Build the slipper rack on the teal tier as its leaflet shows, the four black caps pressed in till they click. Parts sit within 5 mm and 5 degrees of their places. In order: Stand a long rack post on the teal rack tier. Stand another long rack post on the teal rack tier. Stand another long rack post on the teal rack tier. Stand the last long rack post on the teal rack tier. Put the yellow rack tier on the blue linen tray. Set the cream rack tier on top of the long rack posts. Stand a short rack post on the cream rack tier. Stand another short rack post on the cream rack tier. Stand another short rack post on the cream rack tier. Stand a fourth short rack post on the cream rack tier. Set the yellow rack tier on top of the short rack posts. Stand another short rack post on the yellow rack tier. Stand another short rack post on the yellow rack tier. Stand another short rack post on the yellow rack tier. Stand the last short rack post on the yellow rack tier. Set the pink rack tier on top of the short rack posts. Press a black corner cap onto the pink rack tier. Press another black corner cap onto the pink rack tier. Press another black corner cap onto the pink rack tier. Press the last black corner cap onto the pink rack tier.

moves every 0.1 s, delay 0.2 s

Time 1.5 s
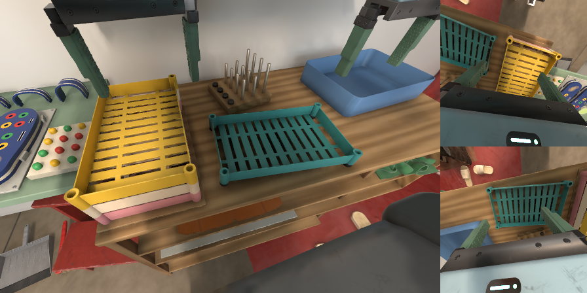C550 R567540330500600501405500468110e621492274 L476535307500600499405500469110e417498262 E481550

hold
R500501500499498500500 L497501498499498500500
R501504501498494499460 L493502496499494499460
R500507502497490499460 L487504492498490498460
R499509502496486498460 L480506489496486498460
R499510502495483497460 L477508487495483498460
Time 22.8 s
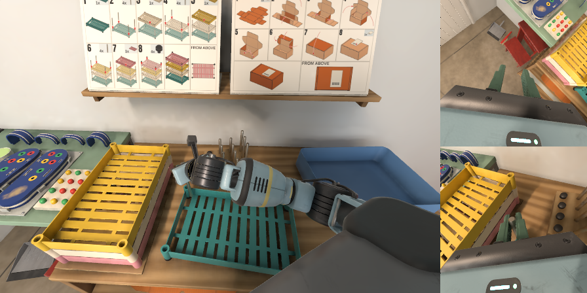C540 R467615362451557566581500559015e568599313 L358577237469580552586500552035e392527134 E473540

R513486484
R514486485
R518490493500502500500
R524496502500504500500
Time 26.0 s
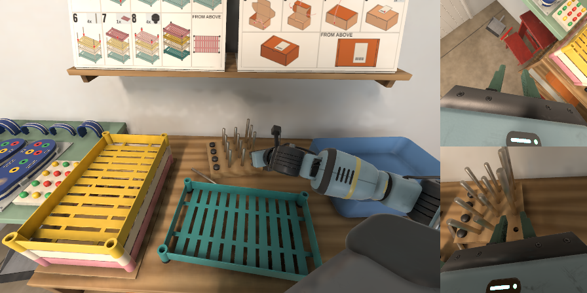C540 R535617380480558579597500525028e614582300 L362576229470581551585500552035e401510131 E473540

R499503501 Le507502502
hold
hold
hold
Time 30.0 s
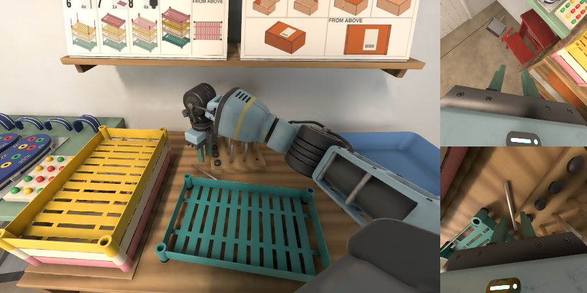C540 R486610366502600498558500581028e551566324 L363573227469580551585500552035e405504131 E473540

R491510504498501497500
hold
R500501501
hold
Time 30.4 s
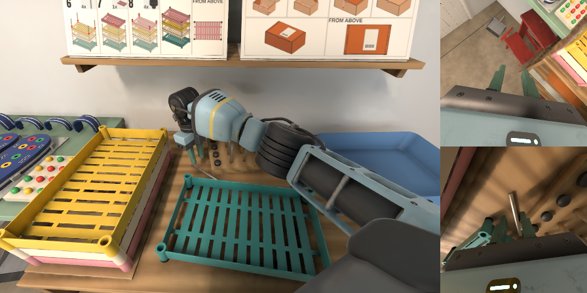C540 R481614368509599493560500580028e533561320 L363573227469580551585500552035e405504131 E473540

hold
hold
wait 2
R498506501500502500500
R497514502500503500500
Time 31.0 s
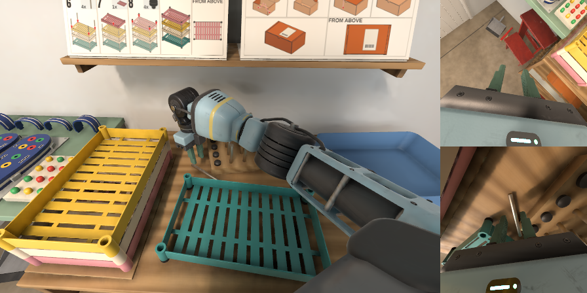C540 R481614369509599494560500580028e533561320 L363573227469580551585500552035e405504131 E473540

R497520501500502500500
R499523501
R500522500
R500518500
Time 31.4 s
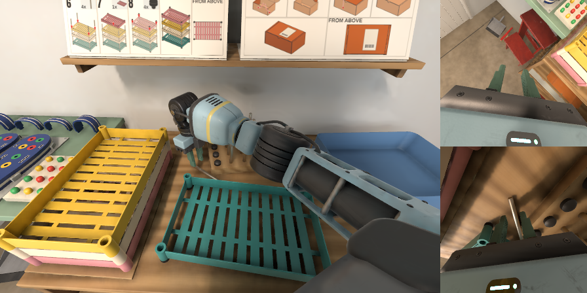C540 R480619369508599494562500578028e530562318 L363573227469580551585500552035e405504131 E473540

R500510501
hold
hold
R500499500500500500472
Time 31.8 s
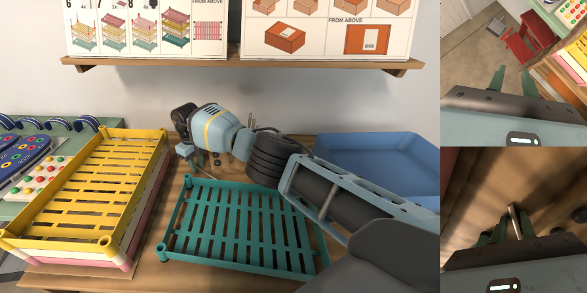C540 R480627369508599493562500578028e527565317 L363573227469580551585500552035e405504131 E473540

hold
R500500500
hold
hold
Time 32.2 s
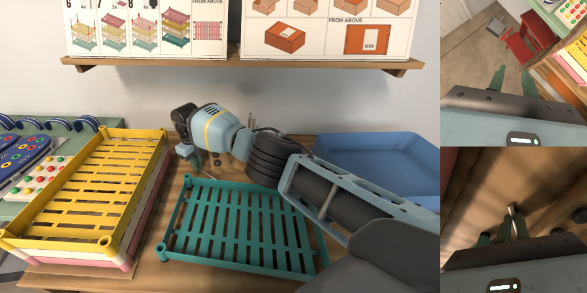C540 R480627369508599494562500578011e527565317 L363573227469580551585500552035e405504131 E473540

hold
R500495500
R501488500
R501481500
R500476500500500501500
R499472499501499503500
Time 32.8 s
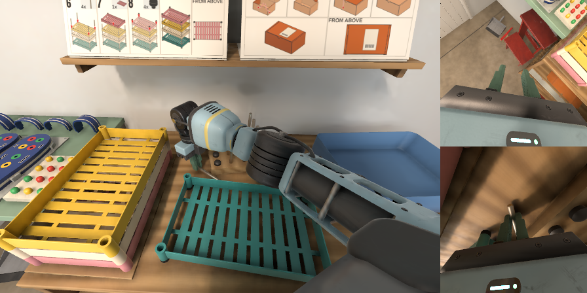C540 R480625369508599494562500578010e529564317 L363573227469580551585500552035e405504131 E473540

R499471498503497505500
R499472496505495508500
R498474494507494510500
R498476492507494511500
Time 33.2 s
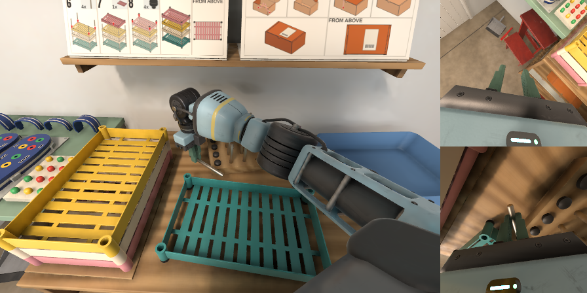C540 R480613369504600496560500580010e536562321 L363573227469580551585500552035e405504131 E473540

R497477489507494512500
R496479486506494512500
R496480483506495512500
R496480479507496513500
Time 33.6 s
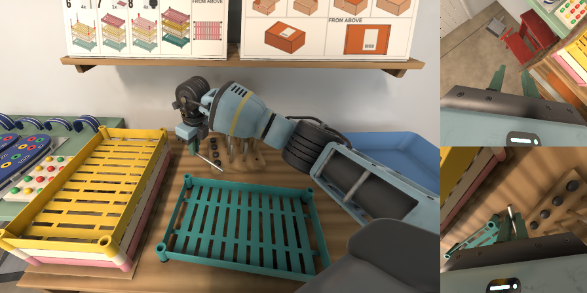C540 R479602366488599507553500585010e551564324 L363573227469580551585500552035e405504131 E473540

R496481476507496514500
R496482472507497514500
R496483470507497515500e524515495
R496484469507497516500
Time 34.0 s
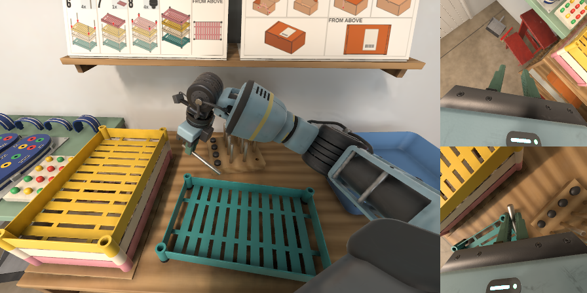C540 R477594358471595516548500588010e563567324 L363573227469580551585500552035e405504131 E473540

R496487470507498516500
R497488473507498516500
R497490477507498516500
R498491482507498516500
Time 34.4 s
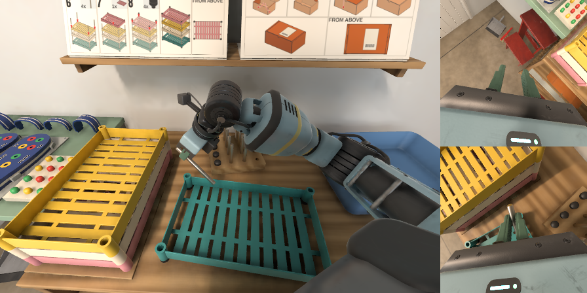C540 R475586344448581525544500590010e574573322 L363573227469580551585500552035e405504131 E473540

R499492485507498515500
R500493489507498515500
R500493493506498514500
R500495496505498511500
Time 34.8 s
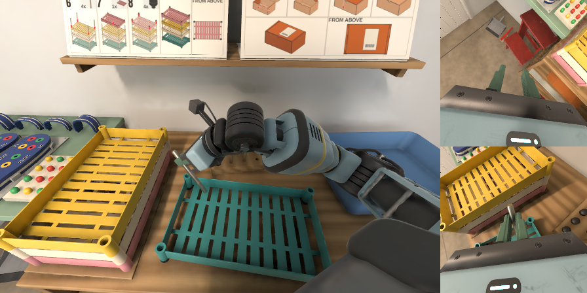C540 R475582336430564532541500591010e583580317 L363573227469580551585500552035e405504131 E473540

R500497498503499508500
R500499500
R500499500501500502500
hold
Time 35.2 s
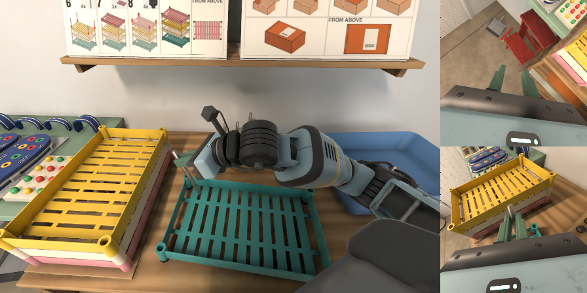C540 R475580333420549534539500592010e590584313 L363573227469580551585500552035e405504131 E473540

R500500500500500500500
R500500500
hold
hold
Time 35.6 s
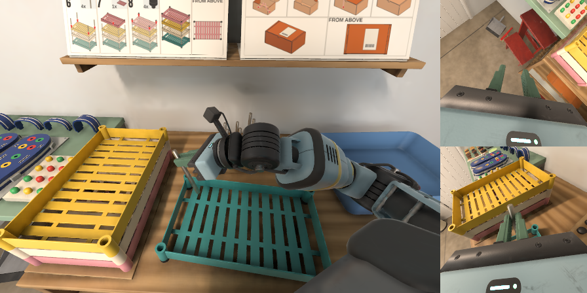C540 R475580333419547534539500592010e590584312 L363573227469580551585500552035e405504131 E473540

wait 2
R500499501502500503500
R500498502503499507500
R500497504504499509500
R500496507505500511500
